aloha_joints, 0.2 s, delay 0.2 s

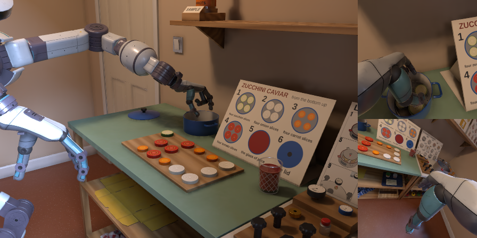R joints 50 135 -39 135 85 -17 40, 491 -490 185, 0 0 -100, 100 0 0, 119, tips 21 -14 152, 30 130 154, 6 130 155. L joints 135 41 -116 91 44 -53 117, 966 217 108, 36 -26 -90, -79 -59 -14, 43, tips 22 -14 149, 22 -102 151, 9 -54 93. Torso joints 332. Base. Camera 731 -1199 543, 8 95 -32, 100 -9 0
[2.361, 0.716, -2.029, 1.584, 0.773, -0.932, 2.046, 0.36, 0.022, -0.014, 0.149, 0.022, -0.102, 0.151, 0.009, -0.054, 0.093, 0.879, 2.358, -0.686, 2.363, 1.488, -0.296, 0.697, 1.00, 0.021, -0.014, 0.152, 0.030, 0.130, 0.154, 0.006, 0.130, 0.155, 0.332, 0.000, 0.000, 0.000]

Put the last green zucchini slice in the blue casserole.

[2.492, 0.747, -2.092, 1.778, 0.946, -1.026, 1.785, 0.36, 0.021, -0.015, 0.149, 0.022, -0.102, 0.151, 0.009, -0.054, 0.093, 0.880, 2.363, -0.685, 2.364, 1.498, -0.294, 0.690, 1.00, 0.021, -0.014, 0.152, 0.030, 0.130, 0.154, 0.006, 0.130, 0.155, 0.330, 0.000, 0.000, 0.000]
